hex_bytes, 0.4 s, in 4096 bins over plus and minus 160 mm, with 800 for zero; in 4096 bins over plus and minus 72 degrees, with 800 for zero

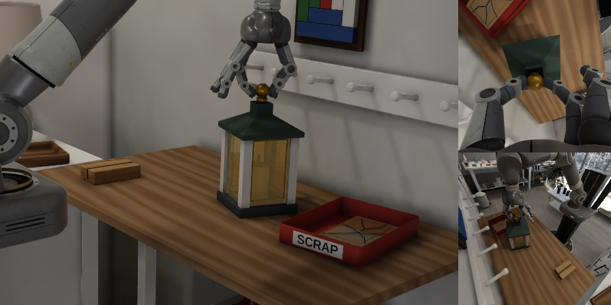R 88 280 1670, 0 100 0, -99 0 -17, 27, tips 0 -26 175, 30 95 176, 0 24 177, -30 103 174. Camera 561, 1 25 97, 100 -4 0

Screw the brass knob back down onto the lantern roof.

8088027FF8007FDC37ECA800800800800800800800811813800800800
